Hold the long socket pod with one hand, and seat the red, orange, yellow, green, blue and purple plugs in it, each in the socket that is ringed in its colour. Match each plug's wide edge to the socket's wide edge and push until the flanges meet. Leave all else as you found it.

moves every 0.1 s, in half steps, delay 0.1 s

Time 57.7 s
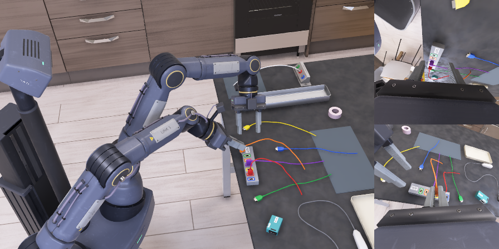C544 R529778501577564503525475406008e435722439 L536786524499582443598512516056e472710520

R495542522527524514500 L492536503489514487500
R500542518525524513500 L494536499489512487500
R502538510521522511500 L495534493490510488500
R502532505516516508500 L495526493494508490500
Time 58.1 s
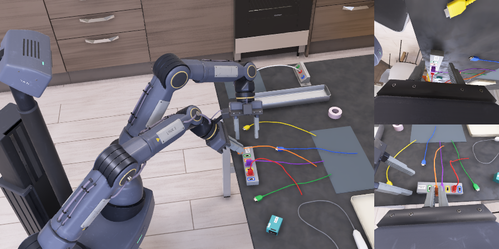C544 R528787506571571502509494401008e438728444 L534794525501578437600504506056e475713523

R502518501509510505500 L497514494
L499502497499502497500
L498498499
hold
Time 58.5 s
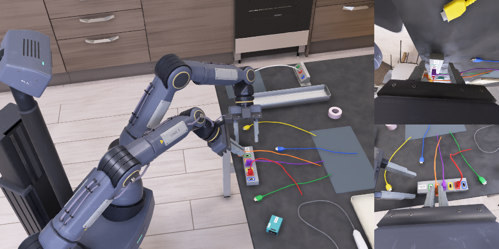C544 R529790506569573502503500400008e440731446 L534797524501576435600500502056e476714524

L496500498
R501498498 L496512487
R504498497 L497526476
R505498498 L499530472
R503498499 L499524477503498499500
